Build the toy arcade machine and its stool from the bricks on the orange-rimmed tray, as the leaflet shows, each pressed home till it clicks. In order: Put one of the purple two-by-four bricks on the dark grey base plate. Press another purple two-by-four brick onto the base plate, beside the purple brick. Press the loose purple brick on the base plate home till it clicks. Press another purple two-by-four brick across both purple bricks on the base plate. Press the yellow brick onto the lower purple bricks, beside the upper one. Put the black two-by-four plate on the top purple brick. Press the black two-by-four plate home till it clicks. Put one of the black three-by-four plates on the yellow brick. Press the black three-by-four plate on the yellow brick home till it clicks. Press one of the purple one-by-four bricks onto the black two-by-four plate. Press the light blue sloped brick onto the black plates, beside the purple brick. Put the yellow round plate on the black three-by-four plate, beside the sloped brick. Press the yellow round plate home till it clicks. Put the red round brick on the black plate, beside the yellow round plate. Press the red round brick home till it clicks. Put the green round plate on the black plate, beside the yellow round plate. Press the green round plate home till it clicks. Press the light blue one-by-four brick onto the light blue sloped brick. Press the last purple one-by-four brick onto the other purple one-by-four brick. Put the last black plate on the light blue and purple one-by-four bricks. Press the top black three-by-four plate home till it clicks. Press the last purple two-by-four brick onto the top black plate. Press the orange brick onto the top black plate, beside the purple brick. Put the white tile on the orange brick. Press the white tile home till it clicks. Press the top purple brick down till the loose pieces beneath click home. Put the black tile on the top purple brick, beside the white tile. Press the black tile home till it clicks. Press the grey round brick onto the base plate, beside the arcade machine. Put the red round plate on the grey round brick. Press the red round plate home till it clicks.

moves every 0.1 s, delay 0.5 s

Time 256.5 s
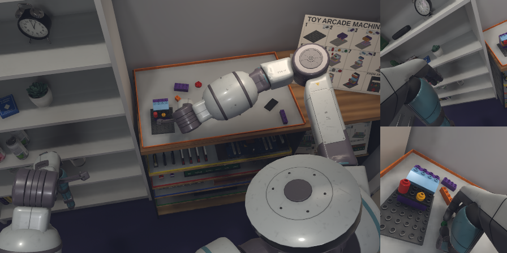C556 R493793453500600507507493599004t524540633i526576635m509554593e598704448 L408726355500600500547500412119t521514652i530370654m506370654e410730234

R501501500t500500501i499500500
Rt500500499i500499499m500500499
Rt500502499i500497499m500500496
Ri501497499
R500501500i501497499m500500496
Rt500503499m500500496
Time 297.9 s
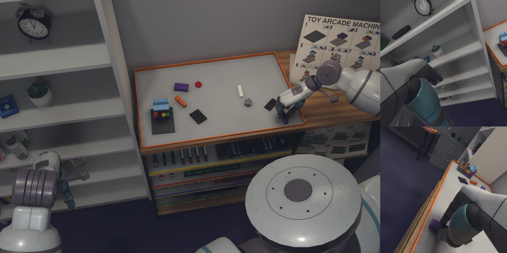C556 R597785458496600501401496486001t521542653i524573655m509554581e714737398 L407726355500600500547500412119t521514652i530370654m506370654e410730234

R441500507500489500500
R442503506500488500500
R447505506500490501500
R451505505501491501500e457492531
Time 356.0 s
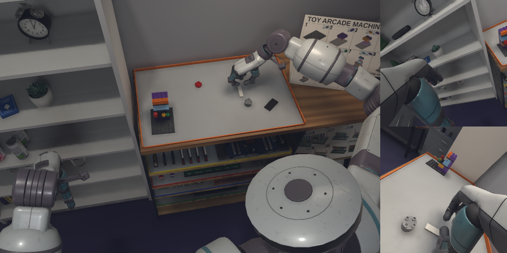C556 R554784494496600501401496489005t524540633i527577635m509554593e674740437 L408726355500600500547500412119t521514652i530370654m506370654e410730234

R500505500
hold
hold
R500500500
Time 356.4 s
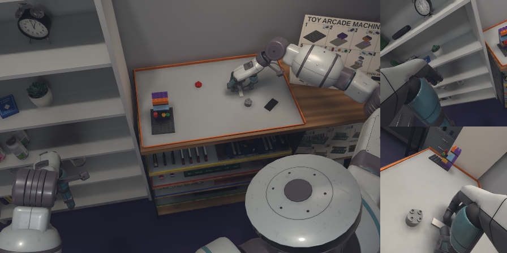C556 R554791494496600501401496489005t524540633i527577635m509554593e675742436 L407726355500600500547500412119t521514652i530370654m506370654e410730234

hold
hold
hold
R500501500
hold
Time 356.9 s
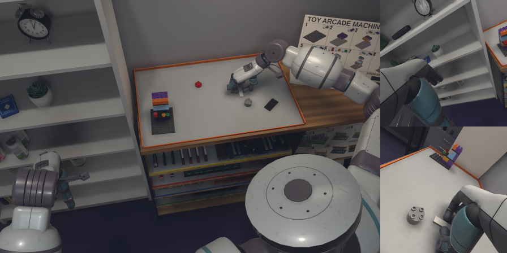C556 R554793494496600501401496489005t524540633i527577635m509554593e675743436 L407726355500600500547500412119t521514652i530370654m506370654e410730234

R500501500
R500501500
hold
Rt500500501
hold
Ri500500501
R500500500
R500499500
R500498500t500503500i500497500
Rt500505500i501495500
Ri501494500
Rt500504500i501495500
Rt500500499i500498499m500500499
Rt500503497i500497497m500500497
Rt501505496i501495496m500499496
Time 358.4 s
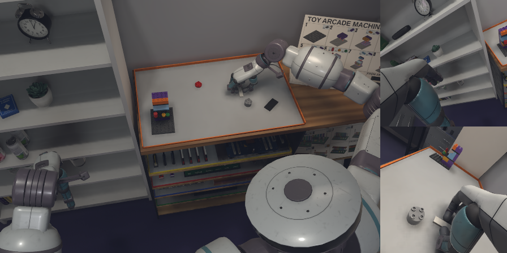C556 R554792494496600501401496489002t524542634i527574636m509554593e675743436 L407726355500600500547500412119t521514652i530370654m506370654e410730234

Rm500500496
Rt501506498i501494498m500500496
Rm500500496
Rm500500496
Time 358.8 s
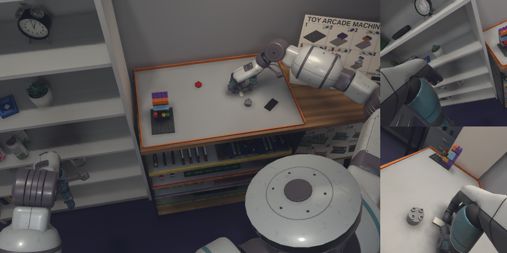C556 R554792494496600501401496489001t524542634i527573636m509554592e675743436 L407726355500600500547500412119t521514652i530370654m506370654e410730234

hold
Rm500500496
hold
Rm500500496
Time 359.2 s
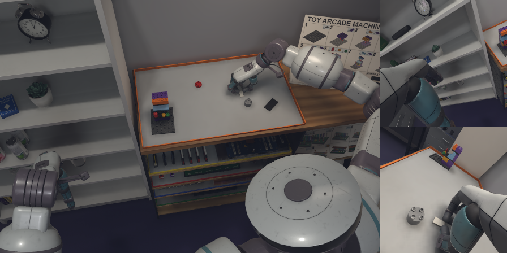C556 R554792494496600501401496489001t524542634i527572636m509554587e675743436 L407726355500600500547500412119t521514652i530370654m506370654e410730234

R500499500
R500493500m500501498
R499486500
R491480496500505500500
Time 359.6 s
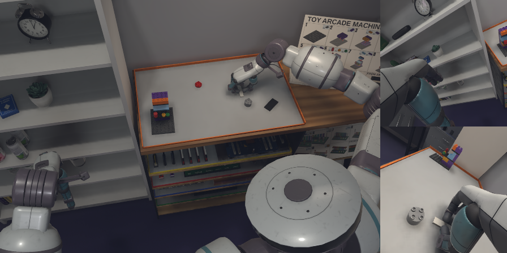C556 R554792494496600501401496489001t524542634i527572636m509554582e675743436 L407726355500600500547500412119t521514652i530370654m506370654e410730234

R481478492500510500500
R471479487500515500500
R465482485500518500500e491486505
R462485484501519500500
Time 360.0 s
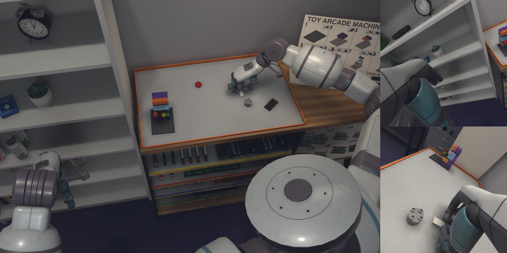C556 R554789494496600501401496489001t524542634i527572636m509555579e675742436 L407726355500600500547500412119t521514652i530370654m506370654e410730234

R462485484501520500500
R463487484501520500500
R463487484500520501500e478486510
R463487484500520501500
